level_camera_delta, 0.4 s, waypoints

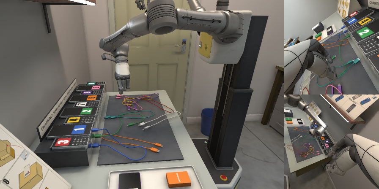R 23 -32 1285, 12 99 -12, -71 0 -70, 23, tips 15 31 134, 25 70 135, 6 71 135, -11 71 131. L -105 364 820, -1 100 -6, -25 5 97, 2, tips 18 -38 121, 19 -65 123, 6 -47 79, -11 -44 71. Base. Camera 487, 0 41 91, 100 0 0

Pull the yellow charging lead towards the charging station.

R500500501500500500501t500500500i500500500m500500500 L513512604501496498503t500502501i500499501m500500501r500500500 B500500500
